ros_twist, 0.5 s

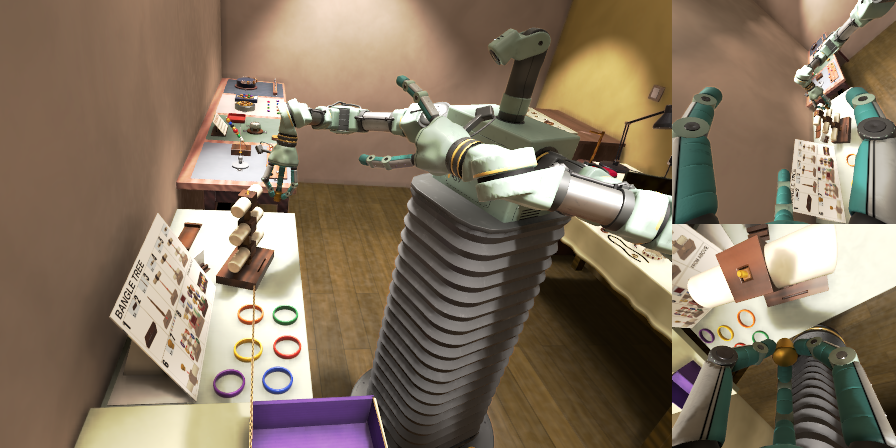R 458 -397 298, 17 13 -98, -98 -9 -19, 23, tips 0 -18 146, 17 11 146, -16 10 146. L 445 119 669, 1 -100 -7, -92 2 -40, 142, tips 0 82 147, 71 -41 147, -71 -41 147. Base. Camera 913 712 890, -45 -74 -49, -88 46 11

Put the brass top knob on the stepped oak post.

right_twist: {linear: {x: 0.128, y: -0.069, z: 0.072}, angular: {x: -0.26, y: 0.26, z: 0.41}}
right_gripper: {position: 0.008}
right_thumb: {thumb_x: 0.000, thumb_y: 0.000, thumb_z: 0.000}
right_index: {index_x: 0.000, index_y: 0.000, index_z: 0.000}
right_middle: {middle_x: 0.000, middle_y: 0.000, middle_z: 0.000}
left_twist: {linear: {x: 0.001, y: 0.000, z: 0.000}, angular: {x: 0.00, y: 0.00, z: 0.00}}
left_gripper: {position: 0.142}
left_thumb: {thumb_x: 0.000, thumb_y: 0.000, thumb_z: 0.000}
left_index: {index_x: 0.000, index_y: 0.000, index_z: 0.000}
left_middle: {middle_x: 0.000, middle_y: 0.000, middle_z: 0.000}
cmd_vel: {linear: {x: 0.000, y: 0.000}, angular: {z: 0.000}}
